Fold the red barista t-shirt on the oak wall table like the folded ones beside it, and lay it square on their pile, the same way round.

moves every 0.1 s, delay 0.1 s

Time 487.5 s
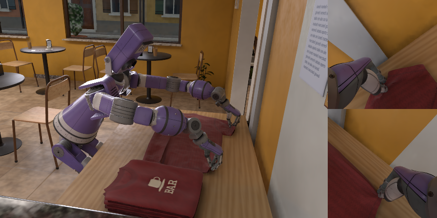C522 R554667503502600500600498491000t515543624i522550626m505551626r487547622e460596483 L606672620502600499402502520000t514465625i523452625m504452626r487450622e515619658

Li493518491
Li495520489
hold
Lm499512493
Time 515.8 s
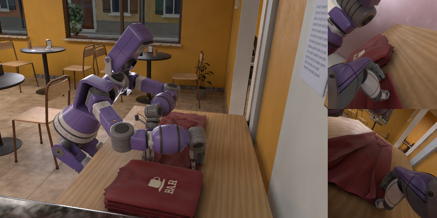C522 R535671510501600502529498596036t515521624i521572626m504572626r487573622e458624483 L480671521500600500509500600036t515479624i521428625m504428625r488427622e510619615

R500505500
L500504500
Rm500501500
Lt500499500m501499501
Rt500504500i500497500m500497500r500497500 Lt500497500i500501501m500502501r500504500
R500504501t500505500i500494500m500495500r500494500 L500504501t500495500i500503500m500504500r500506500
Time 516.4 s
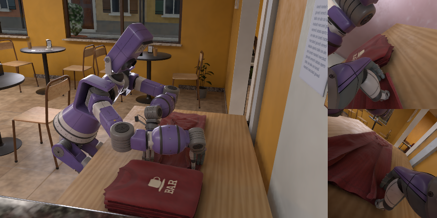C522 R535672510501600502530498596036t515521624i521572626m504572625r487573622e459624483 L480672521500600500509500600035t515479624i521429625m504429625r488427622e510623615

R500504502 L501504503t500495500i500504500m500505500r500506500
R501504502t500505500i500494500m500495500r500494500 L501504504t500495500i500505500m500505500r500506500
R501504502t500505500i500494500m500495500r500494500 L501504504t500495500m500504500r500506500
R501504502t500505500i500494500m500495500r500494500 L501504504t500495500i500504500m500504500r500506500
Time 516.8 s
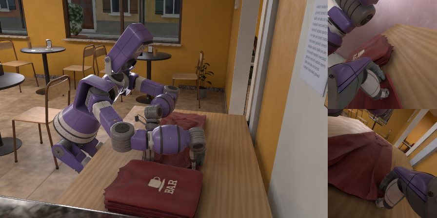C522 R536671511501600502530498596026t515524625i521566626m504566625r487565622e459624483 L480672521500600499509501600026t515474624i521433625m504434625r488435622e510623616

R500505503t500505500i500493500m500495500r500494500 L501504504t500495500i500505500m500505500r500506499
R500505503t500506500i500493499m500495500r500494500 L501504504t500495500i500505500r500506499
R500505502t500506500i500492499m500495500r500494500 L501504504t500495500i500505500m500504500r500506500
R500505502t500507500i500493500m500495500r500494500 L501504504t500494500i500506500m500505500
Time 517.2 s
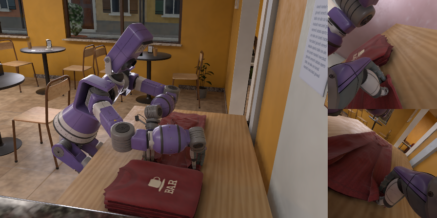C522 R536671512501600502530498595016t515528625i521559626m504560625r487558622e459624483 L480672523500600499509501600017t515470625i521437626m504438625r488443621e510623617

R500505502t501505500i500493500m500495500r500494500 L501504504t500494499i500506499r500505500
R501505503t501502499i500492498m500494499r500494500 L502504504t501493499i500507499m500505500r500506500
R501505503i500492498m500494500r500494499 L502505504t501493499i500502499m500505500r500506500
R500505503m500494500 L501504504t500499500m500505500r500505500
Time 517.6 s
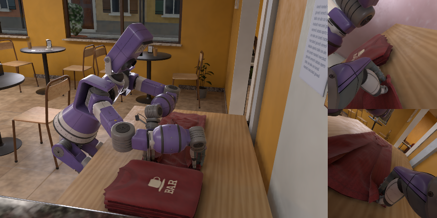C522 R536671513501600502530498595010t515528625i522552626m504555626r487550622e459624484 L481671524500600499509501600009t515466625i521440626m504443625r488449622e511623618

R500505502m500494499 L501504504m500506499
Rt500505499i499498499m500496499 Lm500506500
Rt502519496i498492497m500496498 Li500501500m500506500
Rt503531490i498485494m500492496 Lt500495499m501501499r500497499
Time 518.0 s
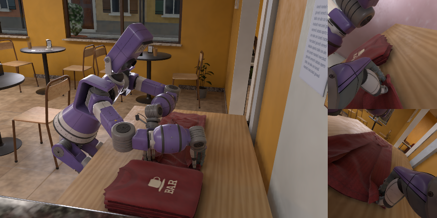C522 R537671514501600502529498596008t515527625i521548625m504551626r487547621e460624484 L481671524500600499509501600008t515467625i521440625m503447626r488453622e511623619

Rt505539483i498481490m501490494 Lt502482494i500508497m501504497
Rm501489494 Lt503470488i499515494m501508495r500498500
Rt505536484i499479490 L501504501t504464483i499519492m501510495
Rt505536484
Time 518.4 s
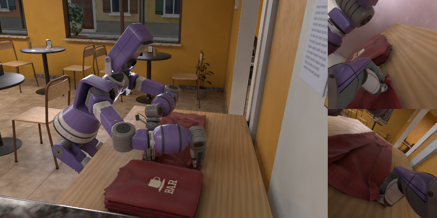C522 R537671514501600502529498596003t514532624i520549625m502550625r487547621e460624484 L481672525500600500509500600001t516462624i520444624m504448625r488450621e511623619

Rt505537484m503489495
Lm500511495
Rt505538483m503488494
R500504500 L500503500
R500502500499500501500 L500501501
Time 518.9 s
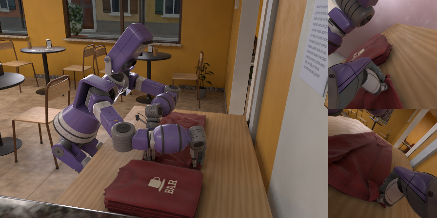C522 R537671514501600502529497596002t515531625i521548625m504550626r487547621e460624484 L481672525500600500509500600000t516461624i521444624m505447626r488450622e511623619

R500498502 L501497502
R500493503 L501492504500500500500m500512494r500501500
R501486505 L501485506
R501480507499500500500 L501479507i499516493
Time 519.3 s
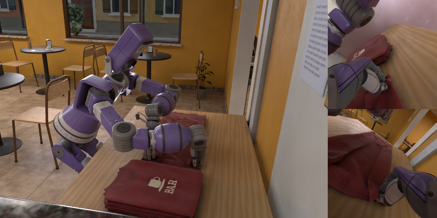C522 R537670514500600501530499596002t515531625i521548625m508549626r487547621e460623484 L481670525500600500509500600000t516460624i521445624m504447626r488450622e511622619

R502475510 L501475510t503469484
R502471513 L501472513
R503468516500501501500 L502468516500499500500i498517493
R503466519e509484504 L503465518e506478517
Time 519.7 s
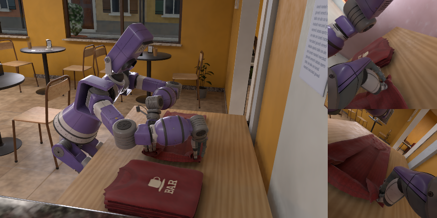C522 R538660518500600500530499596002t515532625i521548625m508549626r487547621e462620484 L482660529500600500509500600000t516460624i522445624m503448626r488451622e513617623

R504466521 L504466521e505477519
R504465524 L504466523501499500500t503468484m502512494r500501500
R503474519 L503474519
R501487510 L501486510500499500500i499517492
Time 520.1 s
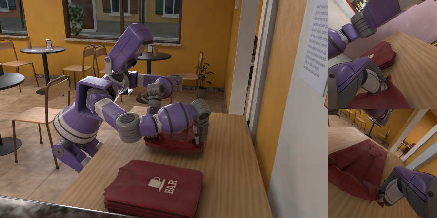C522 R539646526500600500531500595002t515532625i521548625m508549626r487547621e466614486 L483646538500600500508500600000t516460624i521445625m502448626r488451622e515608630

R500497501500501500500
hold
hold
hold
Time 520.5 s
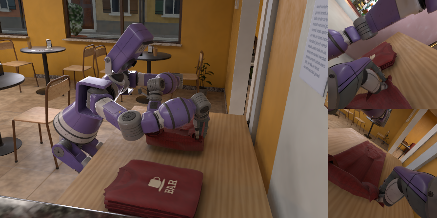C522 R540643529500600500531500595002t515531625i521548625m508549626r487547621e467613487 L484643540500600500507500600000t517459624i522445625m502450625r488452622e516607632

R500501500
hold
hold
R501498502 L500498501
R502488511 L502488510500499500500
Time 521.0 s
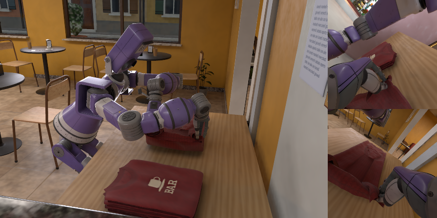C522 R540643529500600500531500595002t515531625i521548625m508549626r487547621e467613487 L484643540500600500507500600000t517459624i522445625m502450625r488452622e516607632

R503476520 L504476520
R504469527 L505469527500499501500
R505469528500501500500 L504469529500499501500
R505471528 L504471528500499500500
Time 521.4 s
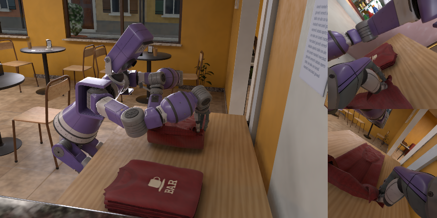C522 R541635536500600500531500595002t515531625i521548625m508549626r487547621e471609490 L485635547500600500506500600000t517459624i522445625m502450625r488452622e516603639

R505471529e513483515 L505472529501499500500
R505473531e514481517 L505473530501499500500
R505474532500501500500 L505474531500498500500
R505476533 L505476533
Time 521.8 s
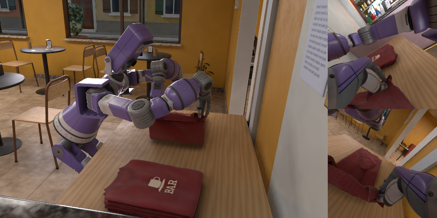C522 R543623548500600500532500595002t515531625i521548625m508549626r487547621e477602496 L488623559500600500504500600000t517459624i522445625m502450625r488452622e516598649

R505479533 L506479533
R506481534 L506481534501499500500
R506483535500501499500e508492514 L506483535501498501500e490494532
R506486535e512488524 L506486534
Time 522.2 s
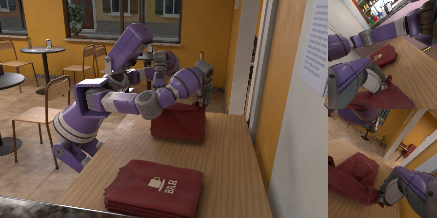C522 R546614562500600500533500594002t515531625i521548625m508549626r487547621e484597505 L490614573500600500502500600000t517459624i522445625m502450625r488452622e513595662

R506487534e511487526 L505487533500498500500e492498519
R506489531 L505489530e489502526
R504493525500501500500 L504493527e488501526
R503494520 L504494522
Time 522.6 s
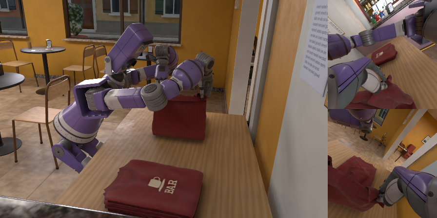C522 R549608575500600500534500594002t515531625i521548625m508549626r487547621e488592515 L493608586500600500500500600000t517459624i522445625m502450625r488452622e509595674

R503496517 L503496516501499500500
R502498511 L502498510
R501499507 L502499507
R500499503
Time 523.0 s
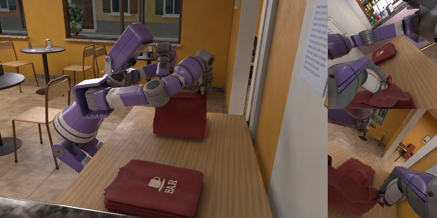C522 R550607582500600500535500594002t515531625i521548625m508549626r487547621e491590521 L494606594500600500499500600000t517459624i522445625m502450625r488452622e506595681

hold
hold
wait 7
R500500498 L500500498 B499500501
R500500495500501500500 L500500496500501500500 B499501503
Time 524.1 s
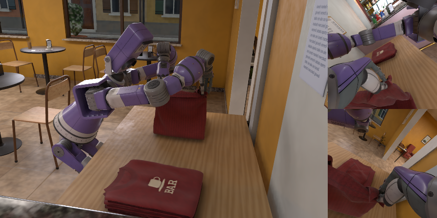C522 R550606583500600500535500594002t515531625i521548625m508549626r487547621e491590521 L495606594500600500499500600000t517459624i522445625m502450625r488452622e506595682

R500500492 L500499495 B499502505
R500500490500502500500 L500500493500502500500 B499503507
R500500488 L501500491 B499504509
R500500485500502500500 L500500489500502500500 B499504511
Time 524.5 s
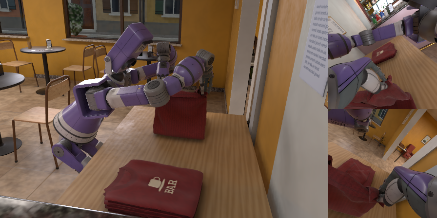C522 R550606583500600500535500594002t515531625i521548625m508549626r487547621e491590521 L495606594500600500499500600000t517459624i522445625m502450625r488452622e506595681

R500500482500503500500 L500500488500503500500 B498504513
R500500479500503500500 L501500486500503500500 B498505515
R499499478500503500500 L500500484500503500500 B497506516
R499500476500504500500 L500500483499504500500 B497506517
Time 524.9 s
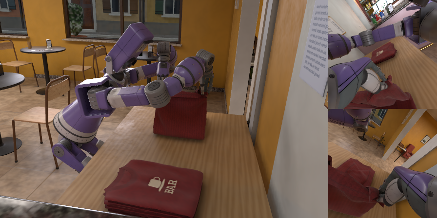C522 R551606583500600500535500594002t515531625i521548625m508549626r487547621e491591521 L495606594500600500499500600000t517459624i522445625m502450625r488452622e505595682

R499500474500504500500 L501500482499504500500 B497507519
R499500471500504500500e491499481 L501500480500504500500 B497507520
R500500471500504501500 L501499479500504500500 B497508521
R499499469500504500500 L500499478500504500500 B497508522
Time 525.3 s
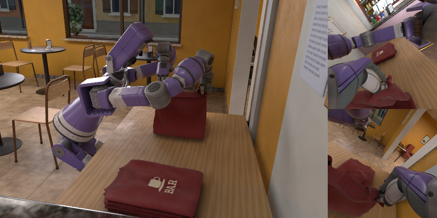C522 R550606583500600500535500594002t515531625i521548625m508549626r487547621e492592521 L495606594500600500499500600000t517459624i522445625m502450625r488452622e503594683

R499499467500505500500 L500500476500505500500e507493478 B497509524
R499500467499505500500 L501501476500505500500e507495479 B496508524
R499500466500505500500 L501500476499505499500 B496509525
R498500465500505500500 L501499476499505499500 B496509525
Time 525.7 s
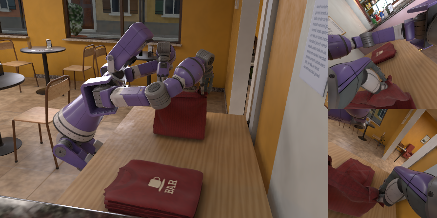C522 R551606583500600500535500594002t515531625i521548625m508549626r487547621e492593522 L495606594499600500499500600000t517459624i522445625m502450625r488452622e500592683

R498500464500505500500 L501499475500505500500 B496509525
R499500465500505501500e486502479 L501500474500505500500 B496509526
R499500464500505501500e485500479 L500500474500505500500 B496509526
R499500466499505500500 L500500475500505500500 B497509525
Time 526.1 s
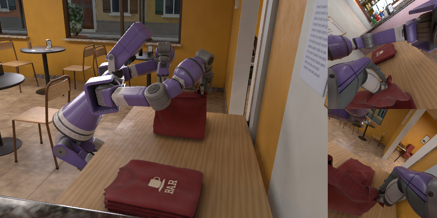C522 R550606582500600500535500594002t515531625i521548625m508549626r487547621e491595524 L494606594500600500499500600000t517459624i522445625m502450625r488452622e496591684

R499501466499505500500 L501501476500505500500 B497509524
R499500465500505500500 L501500475500505500500 B496509525
R499500466500505500500 L501500476499505500500 B496509524
R498499468500505500500 L499499478499505499500 B496508523
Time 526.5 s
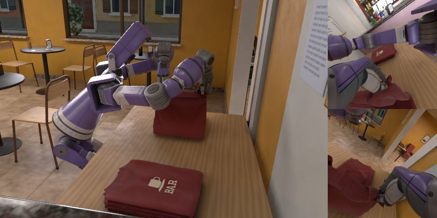C522 R550607582500600500535500594002t515531625i521548625m508549626r487547621e491595526 L495606594500600500500500600000t517459624i522445625m502450625r488452622e492591684

R499500469500505500500 L500500479500504500500 B497508522
R500501470500504500500 L501500479500504500500 B497508522
R499500472500504500500 L501500480500504500500 B497507520
R499499476500503500500 L501500482500504500500 B497506518
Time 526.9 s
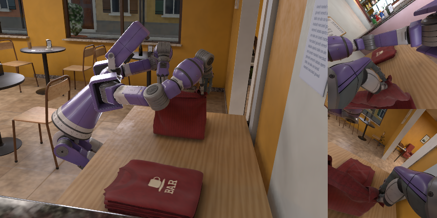C522 R550607582500600500536500593002t515531625i521548625m508549626r487547621e490597528 L494606594500600500500500600000t517459624i522445625m502450625r488452622e488590684

R499499476500503500500 L500500482500504500500 B497506517
R500500478500503500500e491498489 L500500484500503500500e501496485 B498506516
R500500481499503500500 L501500487500502499500e500495489 B498505514
R500500483499503500500 L501500488500502499500 B498505513
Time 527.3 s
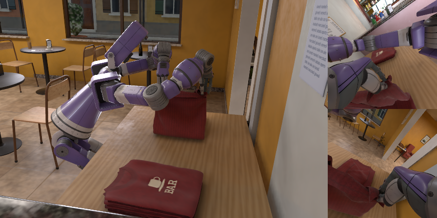C522 R550606582500600500535500594002t515531625i521548625m508549626r487547621e489597531 L494606594500600500500500600000t517459624i522445625m502450625r488452622e484590683

R500501485500502500500 L500500489500502500500 B498504511
R499499487500502500500 L500499491500502500500 B499503509
R499500491 L500500494 B499502507
R500500493500501500500 L501500495500501500500 B499502505
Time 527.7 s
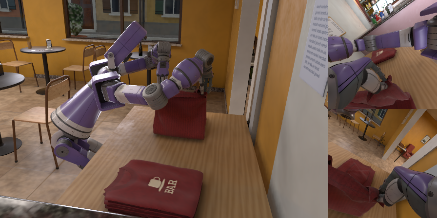C522 R550606583500600500535500593002t515531625i521548625m508549626r487547621e489598532 L494606594500600500500500600000t517459624i522445625m502450625r488452622e481589683

R500500495 L500500497 B500502503
hold
hold
hold
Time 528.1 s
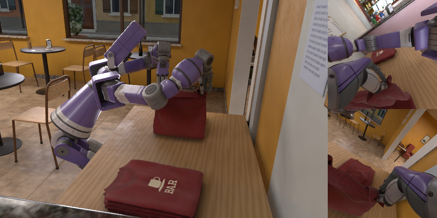C522 R550606583500600500535500594002t515531625i521548625m508549626r487547621e489598533 L494606595500600500499500600000t517459624i522445625m502450625r488452622e480589683

R500500500
L500500500
hold
hold
hold
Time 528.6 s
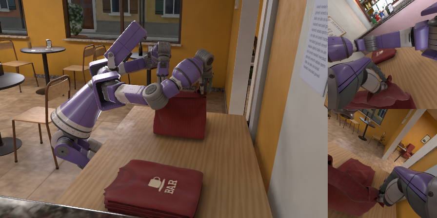C522 R550606583500600500535500594002t515531625i521548625m508549626r487547621e489598533 L494606594500600500499500600000t517459624i522445625m502450625r488452622e480589683

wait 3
R500500502 L500500502
R501501504 L501501505e498496507
R502502509 L502502509e497494511
R503503513 L502502513e497497514
R503504518 L503504518e497501518
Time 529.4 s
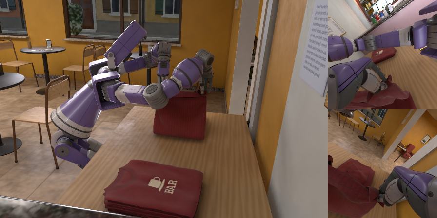C522 R551607585500600500535500594002t515531625i521548625m508549626r487547621e490598534 L495607597500600500499500600000t517459624i522445625m502450625r488452622e479587686

R504506522 L504506522
R506507527 L505508526
R506510530500499500500 L505510529500499500500
R506512532 L506512532
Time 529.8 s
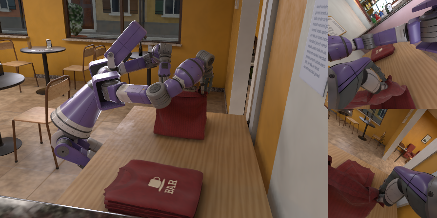C522 R553609595500600500535500594002t515531625i521548625m508549626r487547621e493598538 L497610606500600500499500600000t517459624i522445625m502450625r488452622e479589694

R506514533 L505514532
R506516532 L505517531
R505517530 L505518530
R505520529 L505520529
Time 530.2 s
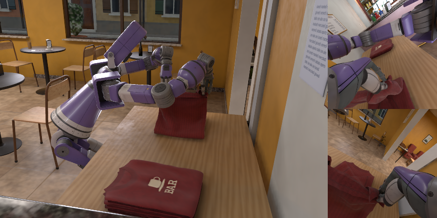C522 R556616608500600500535500594002t515531625i521548625m508549626r487547621e498600544 L500616619500600500498500600000t517459624i522445625m502450625r488452622e477596705

R505523529 L505523529
R504526528e506507511 L504526528
R504527527 L504527527
R504528526 L504528525
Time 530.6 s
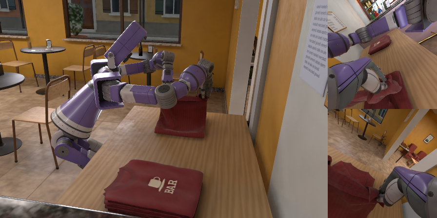C522 R558625620500600500535501594002t515531625i521548625m508549626r487547621e501603550 L502626631500600500499500600000t517459624i522445625m502450625r488452622e473604715

R505529526 L505528525
R504529525 L504529525
R504529525 L504529525
R504529524 L503529524
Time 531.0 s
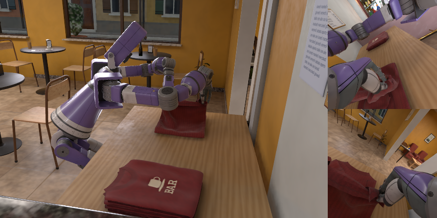C522 R560637630500600500535500594002t515531625i521548625m508549626r487547621e504608556 L504638641500600500498500600000t517459624i522445625m502450625r488452622e469613723

R504530524 L504529524
R504530523e504511517 L504529523
R503530522e503510516 L503530522
R503530520e503511516 L503530520
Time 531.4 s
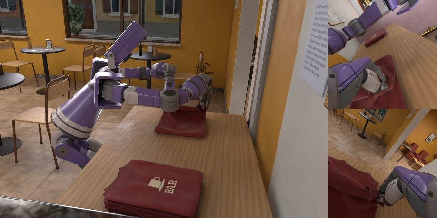C522 R562650640500600500535500594002t515531625i521548625m508549626r487547621e506613563 L506650651500600500499500600000t517459624i522445625m502450625r488452622e463620728

R503529517e502512514 L503528517
R502525514 L502525514
R502522510 L501522511
R501519508 L501518508
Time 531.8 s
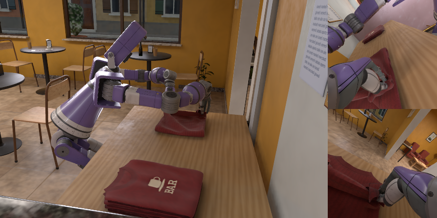C522 R563661647500600500535500594002t515531625i521548625m508549626r487547621e507617569 L507661658500600500499500600000t517459624i522445625m502450625r488452622e458626732

R501514505 L501514505
R500510504 L501510503
R501506502 L500506502
hold
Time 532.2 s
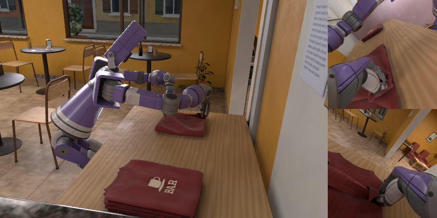C522 R564666649500600500535500594002t515531625i521548625m508549626r487547621e508620571 L507666660500600500499500600000t517459624i522445625m502450625r488452622e456629733

hold
hold
hold
L501501500
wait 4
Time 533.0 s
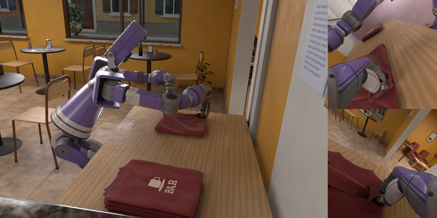C522 R564667649500600500535500594002t515531625i521548625m508549626r487547621e508621572 L507667660500600500499500600000t517459624i522445625m502450625r488452622e456629733

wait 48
R500501500t504535485i498482491m497490494r500501501 L499501501t502471485i498515493m503509495r500499500
R500502500501500500500t502521493i499495497m496500497r500509501 Lt500486493i498506497m502501498r499493501
R500503500t500502498i501512500m496511499r500514501 L499502501t498506499i498493500m502489500r499481502
R500502501501500500500t500494500i500517500m497516500r500514500 L499502500501501501500t498514501i499489501m501485501r500479502
R501502502501500499500t500491500i500517499m498515500r501508499 L499502501t498517501i500488501m501485500r501487500
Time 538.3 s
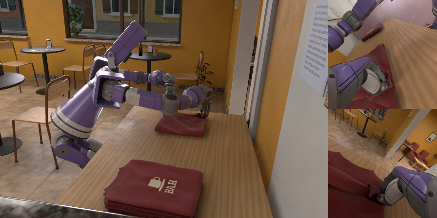C522 R564667649500600501535499594007t515534624i521556625m505557625r487558622e507621571 L507667660500600500499500600004t516461623i521441625m503443625r487440623e456629733

Rt500491501m499509500r500508499 Lt499512501i500491500m501490500r501496498
R500501501501500500500t500494500i500503500m500502500 L500501502t500504500i500496500m500497500
R500500502501500500500
R500501502502500500500t500498500 L500500502501501500500t500498500
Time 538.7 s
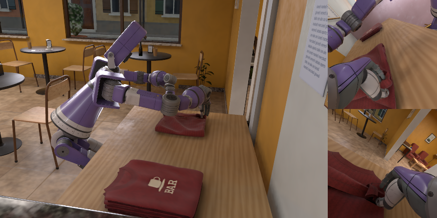C522 R564668650501600502535498594029t515524624i521569625m504568625r487567621e507622571 L507668661500600501499499600029t515475624i521431625m504432625r488432622e456629733

R500501503 L500500502t500499500m500501500
R501500504502499499500t500500501 L500500504502501500500i500501500
R501500506502498499500t500501500 L501500506502501500500
R501500507502499499500t500502500 L502500507503501500500
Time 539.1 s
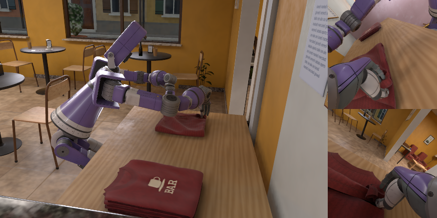C522 R564668651502600505534495594030t515523625i521568625m504567625r487568621e507622572 L507668662500600503501497600027t515474624i521431625m504432625r488432622e456629733

R501500508502499499500t501503500 L502500507i500501500e500494502
R501500508 L502500507i500502500
R501500508501500500500t500503500 L501500508501500500500
R501500509 L502500509
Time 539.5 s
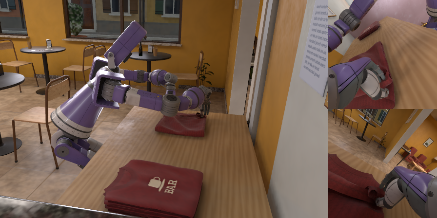C522 R565668654503600507532493594028t515525625i521568625m504567625r487568621e507623574 L508668665500600505502495600026t515474624i521432625m504433625r488432622e456627733

R501499509t500502500 L502500509
R501500509 L502500509
R502500509501500500500 L502500509501500500500
R502500510 L502499509
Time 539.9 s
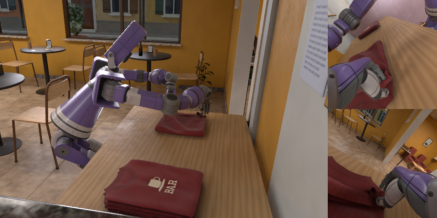C522 R565668658502600507533492594025t515527625i521568625m504567625r487568621e508623577 L509667669500600506501494600026t515474624i521433625m504433625r488432622e455627734

R502500509 L502499509
R501499509t500499500 L502500510
R501499509 L502500510
R502500510 L502500510
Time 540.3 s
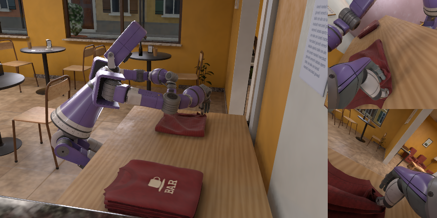C522 R566667662502600508533492594026t515527625i521568625m504567625r487568621e508623581 L510667673500600507502493600026t515474624i521433625m504433625r488432622e454626735

R502501510 L502500509
R502500511 L502501510
R502500510 L502501510
R501500510 L502500510
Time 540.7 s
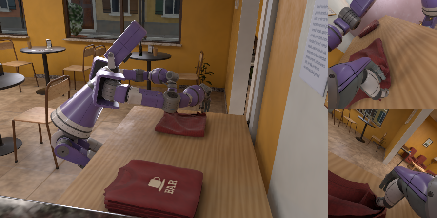C522 R567668666502600508533492594026t515526625i521568625m504567625r487568621e508623586 L511667677500600507502493600026t515474624i521433625m504433625r488432622e453626736

R501500509 L502500509
R502500507 L502500508
R501499507 L501500507
R501497506500502499500 L500497506501498500500
